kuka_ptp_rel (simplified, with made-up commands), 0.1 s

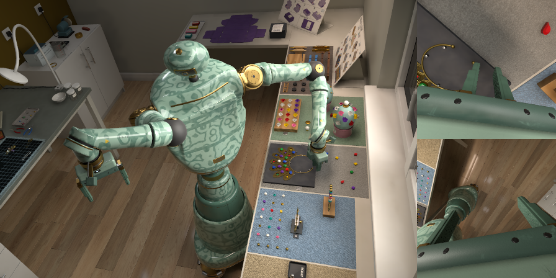R joints 118 -14 68 91 -1 154 27, 362 -448 585, 0 0 -100, 0 -100 0, 110. L joints 38 79 -80 108 79 -61 132, 286 431 58, -1 0 -100, 98 -19 -1, 26. Torso joints 408. Base. Camera 1184 -343 1397, -70 21 -68, 43 89 -16

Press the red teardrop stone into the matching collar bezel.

L: PTP_REL {A1 1.25, A2 -2.36, A3 1.13, A4 -5.88, A5 3.74, A6 -1.12, A7 -0.52}
